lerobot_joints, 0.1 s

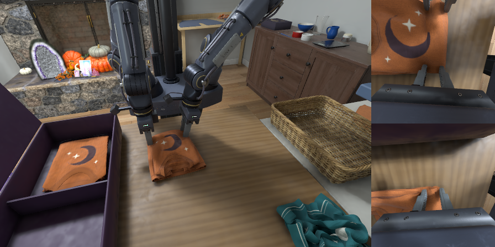R joints -43 40 -41 126 14 26 84, 355 -156 21, 0 1 -100, -100 -3 0, 29. L joints -7 48 28 118 -54 34 -11, 348 -18 21, -1 -21 -98, -100 -3 1, 29. Torso joints 461. Base. Camera 888 -129 485, -77 17 -61, 23 97 -3
{"right_j1.pos": -43.0, "right_j2.pos": 40.1, "right_j3.pos": -41.5, "right_j4.pos": 125.7, "right_j5.pos": 13.9, "right_j6.pos": 25.9, "right_j7.pos": 84.0, "right_grip.pos": 27, "left_j1.pos": -6.5, "left_j2.pos": 48.0, "left_j3.pos": 28.3, "left_j4.pos": 118.1, "left_j5.pos": -54.4, "left_j6.pos": 34.5, "left_j7.pos": -11.1, "left_grip.pos": 26, "t1.pos": 461.0, "forward.pos": 0.0, "left.pos": 0.0, "turn_left.pos": 0.0}

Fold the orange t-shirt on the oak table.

{"right_j1.pos": -43.1, "right_j2.pos": 40.0, "right_j3.pos": -41.5, "right_j4.pos": 126.1, "right_j5.pos": 13.9, "right_j6.pos": 25.6, "right_j7.pos": 84.0, "right_grip.pos": 31, "left_j1.pos": -6.9, "left_j2.pos": 47.9, "left_j3.pos": 28.1, "left_j4.pos": 118.5, "left_j5.pos": -54.6, "left_j6.pos": 34.1, "left_j7.pos": -10.5, "left_grip.pos": 32, "t1.pos": 460.9, "forward.pos": -0.2, "left.pos": -0.2, "turn_left.pos": 0.0}
